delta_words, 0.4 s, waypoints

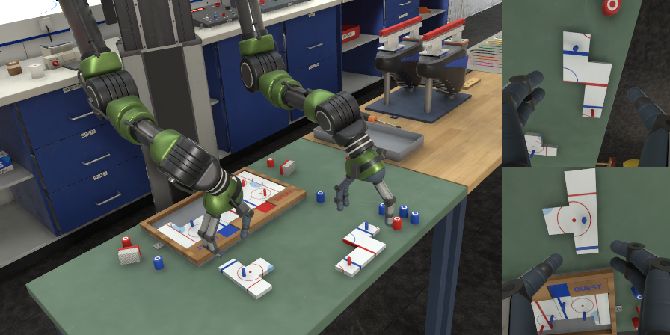R -110 605 840, 0 100 0, -77 0 -64, 58, tips 0 -38 145, 12 37 147, -12 37 146. L 196 602 907, 0 100 -1, 70 0 -71, 103, tips 0 61 146, 12 -59 147, -12 -59 147. Base. Camera 693, -5 46 89, 99 10 0

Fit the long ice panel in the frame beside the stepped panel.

R right 1 down 38 open 1t500500500i500500500m500500500 L right 1 down 47 near 1 tipaway 1 cw 1 open 1t500500500i500500500m500500500 B500500500
